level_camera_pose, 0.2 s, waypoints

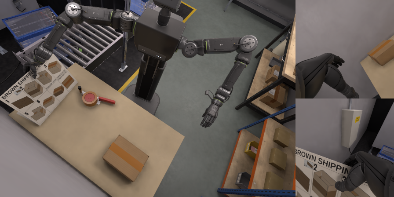R -580 950 612, -12 82 -56, -91 14 40, 47, tips 12 10 104, 18 70 105, 4 70 105, -11 70 102, -23 71 92. L 494 856 350, -24 88 -40, 44 47 76, 81, tips 13 10 103, 17 -89 104, 3 -89 105, -10 -90 102, -23 -87 86. Base. Camera 1972, 16 87 47, 98 -18 0
R355737403488582444409514540047t500500500i500500500m500500500r500500500l500500500 L623714338476588460544547576081t500500500i500500500m500500500r500500500l500500500 B500500500

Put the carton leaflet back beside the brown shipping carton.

R355737403488582444409514540032t500507500i500491500m500491500r500491500l500489500 Li500501500r500499500l500499499
